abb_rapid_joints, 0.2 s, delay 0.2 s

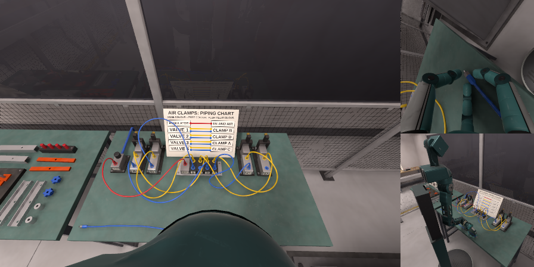R joints -29 -15 73 -83 -105 -58, 262 -146 22, 18 -77 -62, -14 60 -79, 26, tips 0 -21 152, 19 11 152, -19 11 152. Torso joints 829. Base. Head 13 51. Camera 104 17 868, 61 14 -78, 22 -97 0
MoveAbsJ [-29.2,-15.0,73.5,-83.2,-104.8,-58.1], vmax, fine, tool0;
g_MoveTo 26.5;
Set_thumb [0.0,-21.5,152.5];
Set_index [18.7,10.8,152.5];
Set_middle [-18.7,10.8,152.2];
Set_torso [828.8];
Set_base [0.0,0.0,0.0];
Set_head [12.9,50.9];

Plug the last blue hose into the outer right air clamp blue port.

MoveAbsJ [-29.5,-14.2,71.4,-83.0,-104.7,-56.8], vmax, fine, tool0;
g_MoveTo 26.6;
Set_thumb [0.0,-21.4,152.1];
Set_index [18.7,10.9,152.4];
Set_middle [-18.8,10.9,152.2];
Set_head [13.0,50.9];
